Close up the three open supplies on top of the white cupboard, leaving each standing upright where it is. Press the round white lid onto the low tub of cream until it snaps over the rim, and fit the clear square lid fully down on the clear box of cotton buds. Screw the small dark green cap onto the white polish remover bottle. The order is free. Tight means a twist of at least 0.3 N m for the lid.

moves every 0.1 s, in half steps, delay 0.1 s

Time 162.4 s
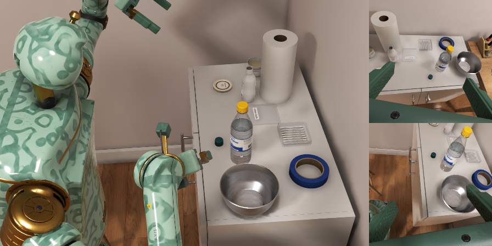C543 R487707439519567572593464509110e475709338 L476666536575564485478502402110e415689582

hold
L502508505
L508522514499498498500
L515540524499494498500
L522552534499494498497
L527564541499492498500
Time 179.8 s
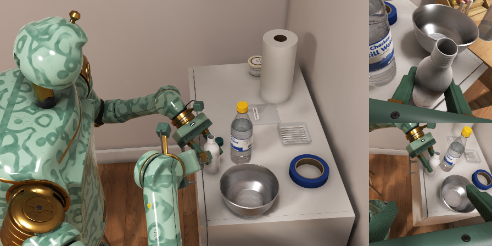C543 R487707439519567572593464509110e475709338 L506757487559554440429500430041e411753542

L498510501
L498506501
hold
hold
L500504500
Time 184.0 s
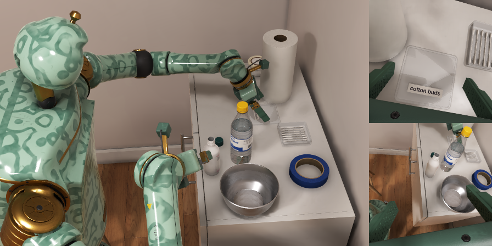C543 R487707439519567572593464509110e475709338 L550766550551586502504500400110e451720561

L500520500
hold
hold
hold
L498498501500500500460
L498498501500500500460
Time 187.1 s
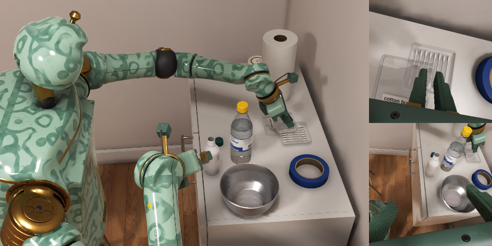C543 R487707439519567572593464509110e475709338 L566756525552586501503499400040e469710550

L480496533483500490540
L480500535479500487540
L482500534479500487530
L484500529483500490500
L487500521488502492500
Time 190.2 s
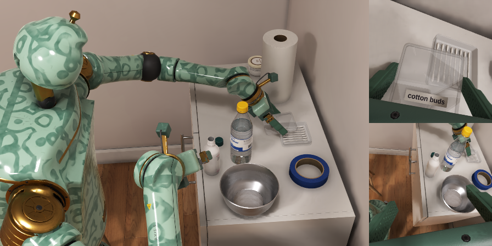C543 R487707439519567572593464509110e475709338 L562766534564576491503485401099e457719557

L497478499505500507490
L502470495508500509500
L511470480512502512500
L519478468513502514500
L522490462510500513500
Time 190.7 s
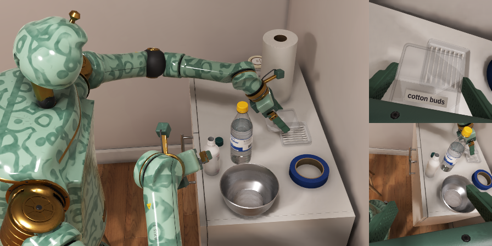C543 R487707439519567572593464509110e475709338 L564760530557582497503494400099e464714554

L522496462509498511500
L520498465508500508500
L513498475504500505500
L505498491503500503500
L500498500
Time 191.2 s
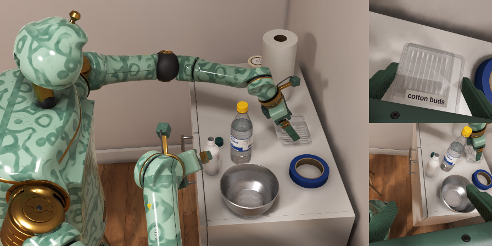C543 R487707439519567572593464509110e475709338 L569760522551586502504500400099e472711545

hold
hold
L500502504496500495500
L502508510492500492500
L505512511492500491500
L505514511492500491500
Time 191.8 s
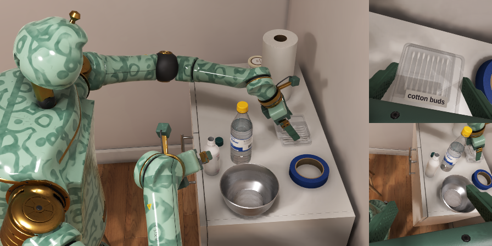C543 R487707439519567572593464509110e475709338 L569761524554584499504497400099e470713546

L505514507495500493500
L506514499498500496500
L508510492
L509502492
L508500492503500503500
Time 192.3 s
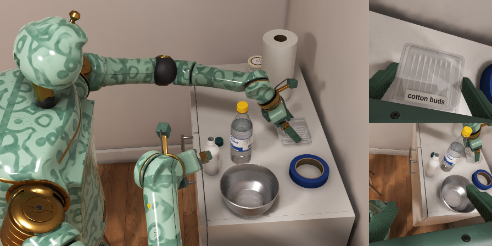C543 R487707439519567572593464509110e475709338 L572764524558582496504493400099e471715545

L505504496504500505500
L503504497504500505500
L503504497505500507500
L503504497505500507500
L500506496503500507500
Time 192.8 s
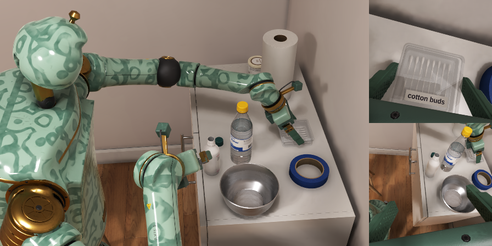C543 R487707439519567572593464509110e475709338 L573765523554584501504498400099e474713541

L500506496502500505500
L501506497502500505500
L499506498
hold
hold
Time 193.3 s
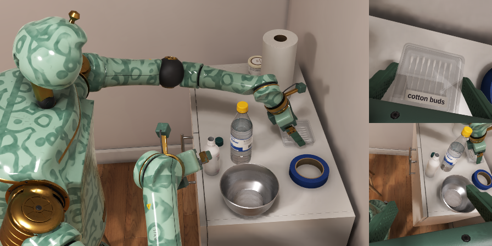C543 R487707439519567572593464509110e475709338 L574765522552585504504502400099e475712539

L497508499
L497512499
L497518499
L497524499
L497528499
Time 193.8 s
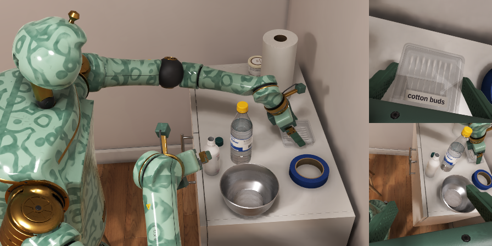C543 R486707439519567572593464509110e475709338 L574765522553585505504503400099e475713539

L497532499
L497536499
L497538499
hold
L497538499
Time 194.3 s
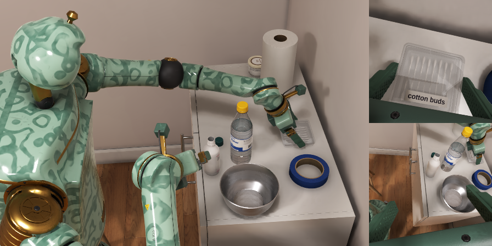C543 R486707439519567572593464509110e475709338 L574766522553584506504505400099e476713538

hold
hold
L498522501498500505500
L498508501505500507500e508484499
L498506501507500506500e510478498
L499506503507500506500
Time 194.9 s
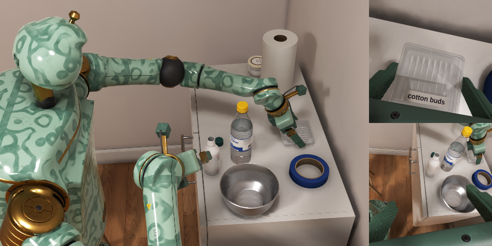C543 R487707439519567572593464509110e475709338 L574766522552585508504507400099e476710539

L498506505
L497508508e504492500
L497510508499498503500e502492504
L497510508497498503500
L497510508495500504500
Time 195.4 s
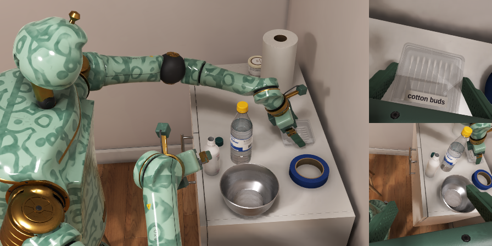C543 R486707439519567572593464509110e475709338 L574766523552585508504506400099e477709539

L498510505495500502500
L498510505493500503500
L497510503491500504500
hold
L496512502495498504500
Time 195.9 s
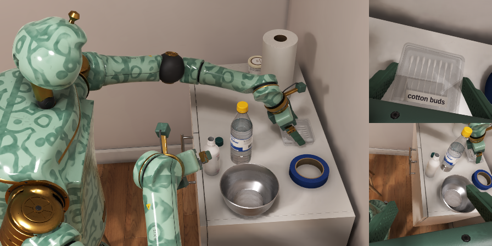C543 R486707439519567572593464509110e475709338 L574766524553585504503502400099e476709541

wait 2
L496516502
L496522502493500505500
L496528500
L496532500492500506500
L496536500
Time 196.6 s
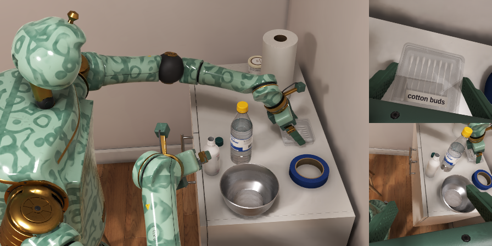C543 R486707439519567572593464509110e475709338 L574766524554584504504502400099e476710540

L496540500488500507500
L496542500
L496542500
hold
L496544500
